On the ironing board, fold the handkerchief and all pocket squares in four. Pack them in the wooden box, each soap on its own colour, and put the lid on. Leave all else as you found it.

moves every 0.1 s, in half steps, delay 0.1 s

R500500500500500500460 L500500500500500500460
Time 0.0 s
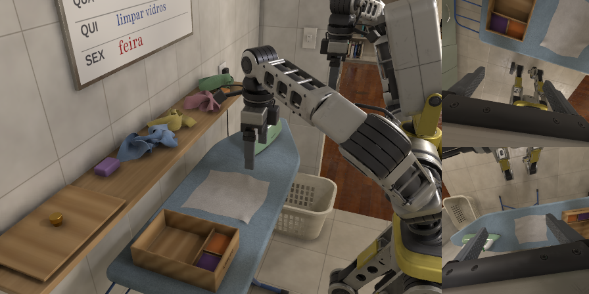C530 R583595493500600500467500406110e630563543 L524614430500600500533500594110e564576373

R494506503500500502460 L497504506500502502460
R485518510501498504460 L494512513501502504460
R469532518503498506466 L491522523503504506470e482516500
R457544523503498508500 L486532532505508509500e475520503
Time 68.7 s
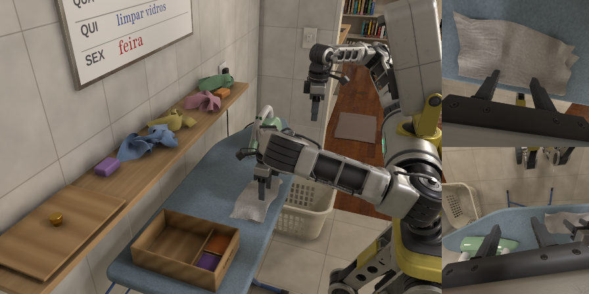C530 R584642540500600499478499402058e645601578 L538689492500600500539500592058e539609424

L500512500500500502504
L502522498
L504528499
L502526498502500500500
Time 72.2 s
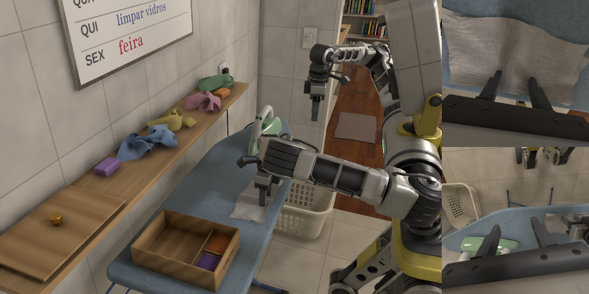C530 R585642539500600500478500402058e645601578 L539697492499600500539500592048e539613425

L500508500500500500497
hold
L500510498500500500497
L500508498
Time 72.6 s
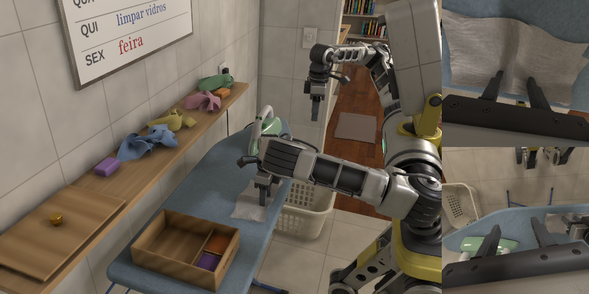C530 R585642539500600500478500402058e645601578 L539697492499600500539500592043e539613425

L500508498498500500497
hold
L500510498500500500497
L500508498
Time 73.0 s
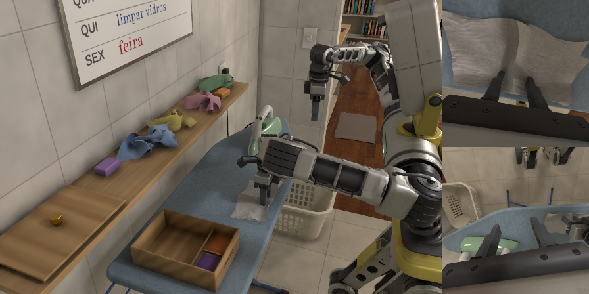C530 R585642539500600500478500402058e645601578 L539697492499600500539500592039e539613426

L500508498498500500497
L500508498
L500508498500500500497
hold
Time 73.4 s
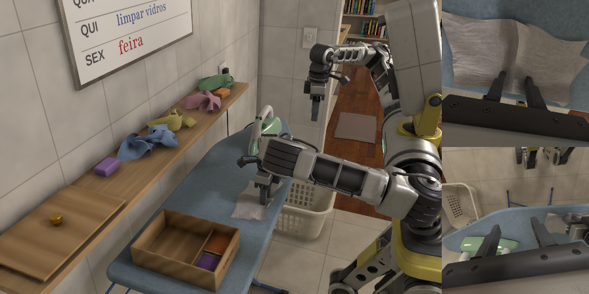C530 R585642539500600500478500402058e645601578 L539697492499600500539500592034e539613426

L501508496498500500497
hold
L500510498500500500497
hold
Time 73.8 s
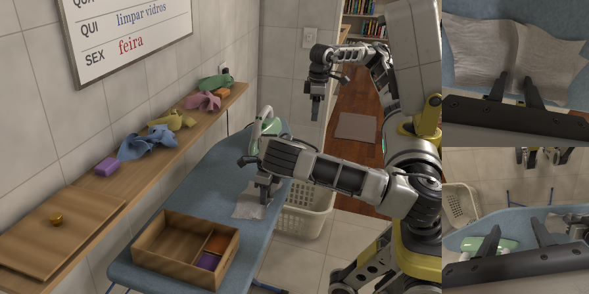C530 R585642539500600500478500402058e645601578 L539697492499600500539500592030e539613426

L501508496498500500497
hold
L500508498498500498497
hold
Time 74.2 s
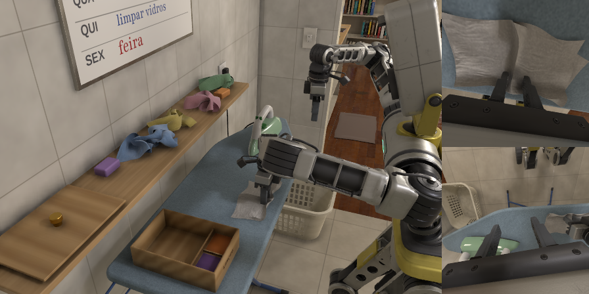C530 R585642539500600500478500402058e645601578 L539697492499600500539500592025e539613426

L501510496500500500497
hold
L499508496498500500497
hold
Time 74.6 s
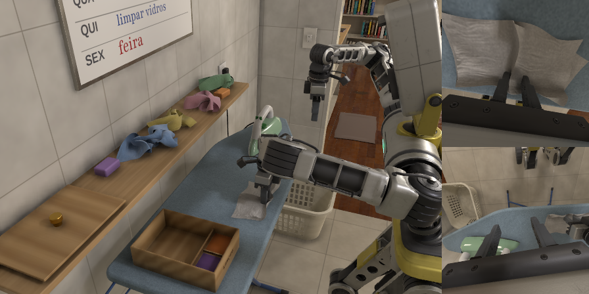C530 R585642539500600500478500402058e645600578 L539697492499600501539499592023e539613425

L500510498500500500497
hold
L500510498498498500497
hold
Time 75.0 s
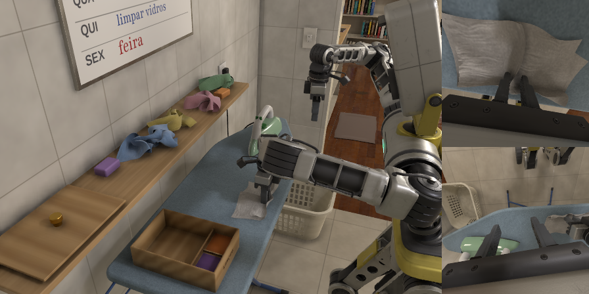C530 R585642539500600500478500402058e645600578 L539697492500600501539499592019e539613425

L501508496498500500497
hold
L499508496500500500497
hold
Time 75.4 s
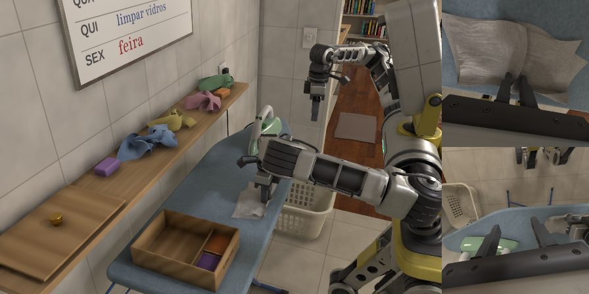C530 R585642539500600500478500402058e645601578 L539697492500600501539500592014e539613426

L499510496498500500497
hold
L501510496498500502497
hold
